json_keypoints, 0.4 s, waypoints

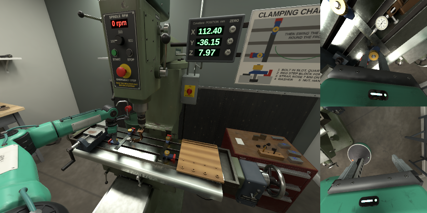R 393 -423 380, 0 0 -100, 0 -100 0, 110. L 497 626 37, 0 1 -100, -66 -75 -1, 29. Base. Head 32 24. Camera 132 49 552, 77 48 -41, 53 -85 0
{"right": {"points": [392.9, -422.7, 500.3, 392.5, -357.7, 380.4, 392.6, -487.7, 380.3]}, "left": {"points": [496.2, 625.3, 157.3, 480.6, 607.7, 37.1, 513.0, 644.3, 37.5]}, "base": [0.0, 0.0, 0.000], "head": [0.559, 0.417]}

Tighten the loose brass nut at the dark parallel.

{"right": {"points": [392.4, -422.9, 500.4, 392.2, -357.9, 380.5, 392.3, -487.9, 380.4]}, "left": {"points": [495.6, 626.3, 156.2, 485.5, 627.4, 36.3, 505.5, 626.1, 36.2]}, "base": [-0.2, 0.7, 0.000], "head": [0.551, 0.419]}
